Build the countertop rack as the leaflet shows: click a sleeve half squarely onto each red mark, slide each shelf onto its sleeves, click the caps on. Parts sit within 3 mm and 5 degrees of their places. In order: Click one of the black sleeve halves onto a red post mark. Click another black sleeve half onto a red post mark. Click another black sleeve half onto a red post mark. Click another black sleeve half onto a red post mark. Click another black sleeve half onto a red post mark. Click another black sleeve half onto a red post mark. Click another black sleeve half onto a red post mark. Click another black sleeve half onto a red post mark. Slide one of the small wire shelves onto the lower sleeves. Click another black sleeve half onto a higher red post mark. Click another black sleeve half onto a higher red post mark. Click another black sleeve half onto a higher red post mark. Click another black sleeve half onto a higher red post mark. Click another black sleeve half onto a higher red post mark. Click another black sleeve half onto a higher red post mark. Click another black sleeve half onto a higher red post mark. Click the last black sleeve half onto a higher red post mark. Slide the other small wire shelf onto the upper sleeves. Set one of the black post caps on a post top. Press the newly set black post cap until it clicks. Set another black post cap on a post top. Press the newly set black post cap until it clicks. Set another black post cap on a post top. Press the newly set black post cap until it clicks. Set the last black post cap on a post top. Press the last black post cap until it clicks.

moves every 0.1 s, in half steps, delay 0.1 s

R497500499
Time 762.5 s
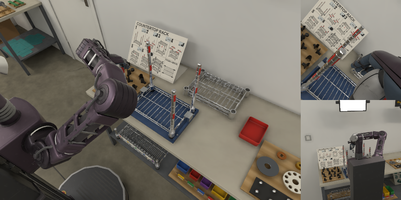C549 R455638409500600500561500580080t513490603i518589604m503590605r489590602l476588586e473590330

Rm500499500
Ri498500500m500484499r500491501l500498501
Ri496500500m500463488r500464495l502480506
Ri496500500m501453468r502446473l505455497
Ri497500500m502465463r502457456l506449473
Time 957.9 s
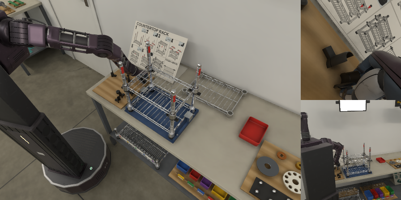C549 R476727485519597482570500572004t513528605i513552606m505537563r492534556l482532550e437627443

Rt500505498i501491497m500500498r500500499l500500499
Rt501507497i502489496m500500497r500500497l501500498
Rt501508497
Rt501509498i502489497m500500497l501500498
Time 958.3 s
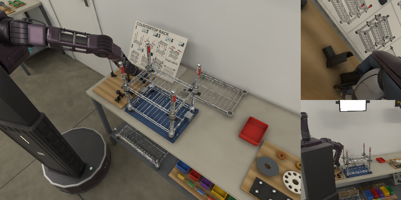C549 R476727484519597482570500572003t513528604i513551606m505537561r492534554l482532549e437627443

Rr500500498l500500498
R497500499m500500497r500500498l500500498
hold
R498484501m500500497r500500498l501501498
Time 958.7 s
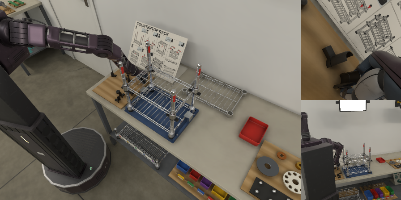C549 R476727484519597482570500572003t513528605i513551606m505537558r492533552l482533546e437627443

R497454499
R504422502t500508498i501491497m500500498r500500498l500501498
R510404505497502499500t501507498i501492498r500501499
R525400513496504500500t501508497i501492497
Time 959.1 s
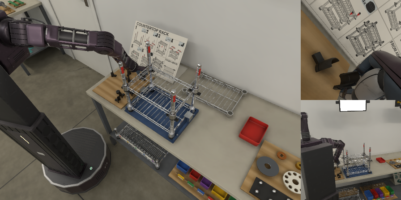C549 R476717485519597482570500572003t513528605i513550606m505537555r492534550l482534544e440621439

R543400522493506500500t501510497i501491497r500501499l500501500e515442493
R558402531490506499500t500509497e508456505
R566404536490508499500t500505499i501494499r499501500e503468512
R571408533489508502500m500500501l500500501
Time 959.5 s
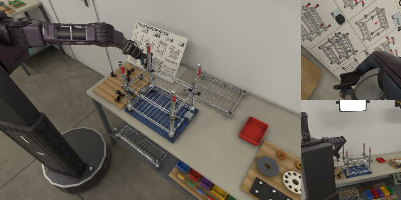C549 R486697489518595476573504569003t513528604i513550606m505537555r492535549l482535544e444609437

R576410529491510504500t501506498i501494498m500500502r500500501
R576410518492510505500r500500501l500499501
R575412502493510504500t501507498i501493498
R569414477498506504500t501508498i501492498
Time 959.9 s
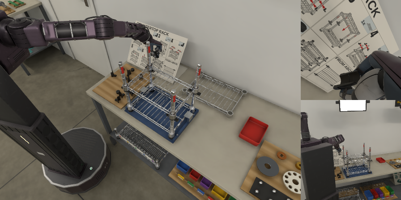C549 R501680494513594469577510563003t513528604i513550606m505537556r492535550l482534545e443605442

R556420450i501491497m500500499
R541422423504498502500i501492497r500500499
R521428408506494501500t501506499i501494498
R505432397508490497500r500500501
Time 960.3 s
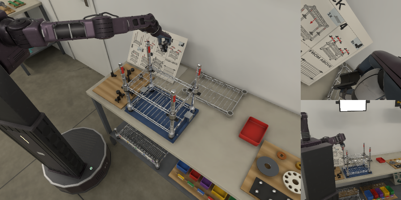C549 R512662481511595471577511563003t513528605i513550606m505537556r492535549l482534545e445599432

R486440394509486496500m500500501r500500501
R470444403509484496500t500507498
R455454420509482496500t500508498i501493498e470518376
R444466446508482495500t500508497i501492497r500500499e468522399
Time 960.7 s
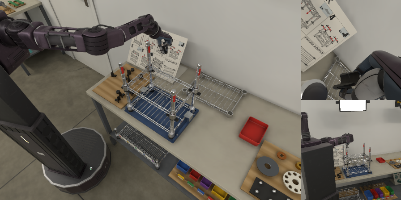C549 R509652464516596477571505570003t513528605i513550606m505537557r492535550l482534545e443599410

R438480474507482496500t501509497i502491497m500500499e472520428
R448490493503486498500t501510497i502490497m500500498r500501498l500501499e481510455
R471496502t501509497e491506482
Rt501508498i501491498m500500498
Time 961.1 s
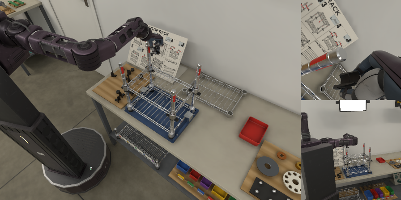C549 R499648458521596483563500577003t513528604i514550606m505537555r492535549l482534545e437603393

Rt500505499i500494499m500500499
Ri500494498m500500501r500499501l501500501
R497502502t501506498m500500502r500499502l501499501
R488512510500504500500
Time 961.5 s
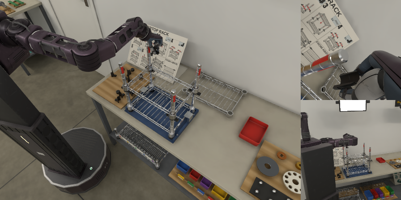C549 R499648458520597483563500577003t513527605i513550606m505537555r492535549l482535545e437603393

R479520519499506498500
R473520525498506497500
R473514525501504497500
R475506521
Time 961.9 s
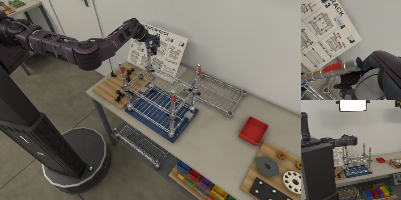C549 R495652462521596482566500575003t514528604i513551606m506537556r492535550l482534545e438603394

R479502516
R484498513
R486498511
R488498510
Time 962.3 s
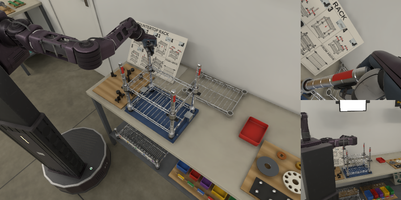C549 R492652464521596482566499575003t513528604i513551606m505537556r492535550l482534545e438602394

R486498511
R485498514501500497500t501507498i501492498
R482498516t502508498
R479498519t503509498i502491497m500500499r500501499
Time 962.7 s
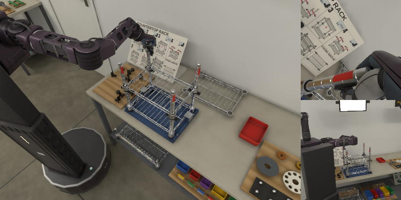C549 R491653465521596483567498574003t512528604i513551606m505537557r492535550l482534545e438602394

R476496522i502490497m500500498r500501498l500501499
Rt502508498i502489497
Rl500501499
Rr500500499l500500499
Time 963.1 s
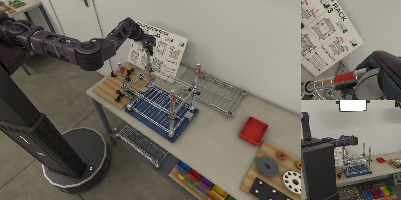C549 R491653465520597484567498574003t511529604i513551606m504538557r492536548l482535544e438602394

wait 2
R486496516
R492498510496496498500t502506498i501490497
R498498504i501491497r500500501
R504500500496498498500l500500501
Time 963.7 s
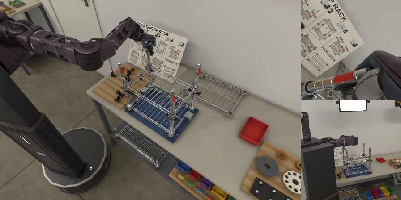C549 R491653465520597484567499575003t511528604i513550606m504537556r492536548l482534544e438602394

R509500496496500498500i501492498m501500499
R512500492t501506499i501493498r500500501
R512500492m501500500l501500501
Rt499506499i501494498
